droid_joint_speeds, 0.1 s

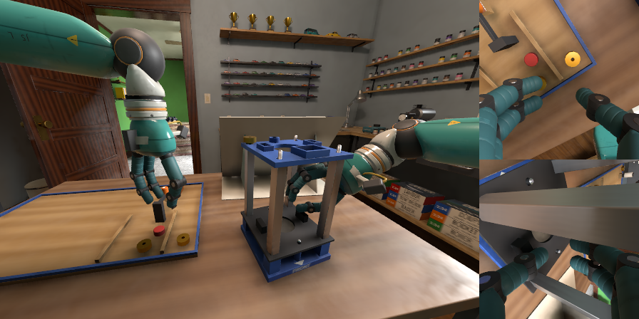R joints 72 32 -56 58 -59 71 97, 527 13 97, -23 78 -58, -17 56 81, 22, tips 0 -20 145, 12 19 146, -12 19 146. L joints 75 77 -66 119 -93 82 -40, 404 264 125, 1 0 -100, -15 -99 0, 34, tips 0 26 146, 12 -25 146, -12 -25 147. Torso joints 470. Base. Head 19 17. Camera 195 31 285, 90 32 -30, 33 -94 0

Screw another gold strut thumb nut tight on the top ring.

[0.00, 0.00, 0.00, 0.01, 0.00, 0.00, 0.00, 0.77, 0.000, 0.000, 0.000, 0.000, 0.000, 0.000, 0.000, 0.000, 0.000, -0.38, 0.23, -0.09, 0.11, -0.26, -0.34, 0.34, 0.73, 0.000, 0.000, 0.000, 0.000, 0.000, 0.000, 0.000, 0.000, 0.000, 0.000, 0.000, 0.000, 0.00, 0.00, 0.00]
